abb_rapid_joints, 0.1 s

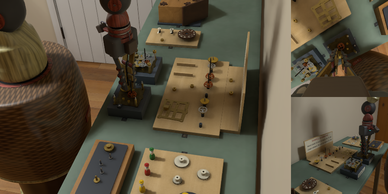R joints -5 -9 44 126 0 20 43, 335 24 62, 0 0 -100, -62 -79 1, 8. Torso joints 215. Camera 499 -851 744, -10 76 -64, 100 6 -8
MoveAbsJ [-4.5,-9.1,43.7,125.8,-0.4,19.7,42.9], vmax, fine, tool0;
g_MoveTo 8.4;
Set_torso [215.1];

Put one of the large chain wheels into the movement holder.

MoveAbsJ [-4.5,-9.1,43.6,125.8,-0.4,19.7,42.9], vmax, fine, tool0;
g_MoveTo 17.1;
